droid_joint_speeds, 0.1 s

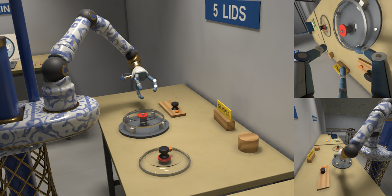R joints -53 52 -25 92 -25 69 -5, 481 103 148, 4 -78 -62, 61 51 -61, 79, tips 0 -54 147, 37 22 146, -39 22 147. Torso joints 584. Base. Camera 77 -1407 667, 25 91 -33, 96 -28 -7

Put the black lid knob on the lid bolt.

[0.77, -0.13, 0.20, -0.56, 0.81, -0.26, -0.01, 0.54, 0.000, 0.023, 0.000, 0.030, 0.013, 0.000, -0.021, 0.013, 0.000, 0.000, 0.000, 0.000, 0.00]
